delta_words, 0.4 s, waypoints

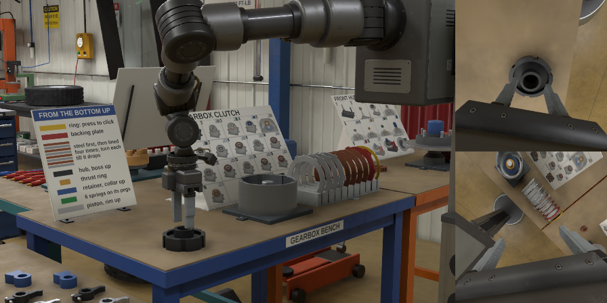R 367 -87 1867, 0 100 0, -24 0 97, 110. L -102 386 1432, 0 100 0, 49 0 -87, 54. Camera 1268, 0 16 99, 100 0 0

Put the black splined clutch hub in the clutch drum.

R right 0 tipaway 0 L right 2 down 24 away 2 tipaway 0
